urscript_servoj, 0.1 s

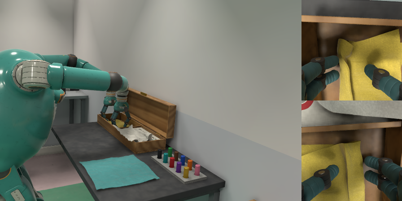R joints 98 20 -83 63 -90 78 64, 528 41 44, 0 1 -100, -100 0 0, 36, tips 0 -27 145, 12 26 147, -12 26 146. L joints 95 57 -92 88 -86 69 50, 527 208 41, 1 -1 -100, 100 0 1, 36, tips 0 27 145, 12 -26 147, -12 -25 146. Torso joints 460. Base. Camera -88 -1377 508, 49 85 -19, 87 -48 6
servoj([1.7134, 0.3514, -1.4487, 1.1048, -1.5736, 1.3608, 1.1106]) # right
rq_move(182) # right
set_thumb([0.000, -0.027, 0.145]) # right
set_index([0.012, 0.026, 0.147]) # right
set_middle([-0.012, 0.026, 0.146]) # right
servoj([1.6589, 0.9949, -1.6122, 1.5388, -1.4941, 1.1957, 0.8749]) # left
rq_move(183) # left
set_thumb([0.000, 0.027, 0.145]) # left
set_index([0.012, -0.026, 0.147]) # left
set_middle([-0.012, -0.025, 0.146]) # left
set_torso([0.460])
set_base([0.000, 0.000, 0.0000])

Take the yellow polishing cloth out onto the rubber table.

servoj([1.6988, 0.3433, -1.4595, 1.1029, -1.5863, 1.3429, 1.1159]) # right
servoj([1.6444, 0.9915, -1.6171, 1.5448, -1.5110, 1.1773, 0.8859]) # left
rq_move(182) # left
set_middle([-0.012, -0.026, 0.146]) # left
